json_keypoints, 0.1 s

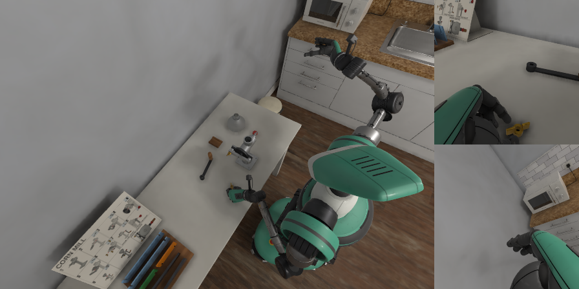R 404 -443 625, 96 6 -27, 6 -100 -2, 96, tips 15 -12 123, 21 106 124, 4 106 125, -13 107 122, -28 104 102. L 440 131 22, 47 -36 -81, -60 -80 0, 10, tips 15 -29 124, 16 -65 126, 6 -44 74, -10 -41 66, -21 -39 60. Base. Camera 157 447 1257, 38 -35 -86, -78 -62 -9
{"right": {"points": [289.0, -450.7, 657.0, 400.9, -385.2, 626.2, 407.8, -500.9, 623.3], "thumb": [14.9, -12.0, 123.1], "index": [21.1, 105.7, 124.2], "middle": [3.9, 106.3, 125.3], "ring": [-12.6, 106.7, 121.6], "little": [-28.2, 104.4, 102.2]}, "left": {"points": [383.7, 173.9, 118.9, 431.0, 119.2, 22.0, 449.1, 143.4, 21.9], "thumb": [15.2, -29.2, 124.0], "index": [15.6, -64.8, 125.5], "middle": [6.5, -43.9, 74.2], "ring": [-9.7, -40.6, 65.7], "little": [-21.3, -39.4, 59.6]}, "base": [0.0, 0.0, 0.000]}

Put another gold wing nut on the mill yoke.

{"right": {"points": [289.2, -450.4, 657.0, 401.0, -384.8, 626.1, 408.0, -500.6, 623.3]}, "left": {"points": [383.3, 173.5, 114.1, 433.1, 122.5, 16.8, 447.4, 141.9, 16.9], "thumb": [15.2, -32.7, 124.0], "index": [15.5, -60.5, 125.4], "middle": [6.4, -43.8, 73.5], "ring": [-9.7, -40.2, 65.2], "little": [-21.1, -39.5, 59.7]}, "base": [0.0, 0.1, 0.000]}
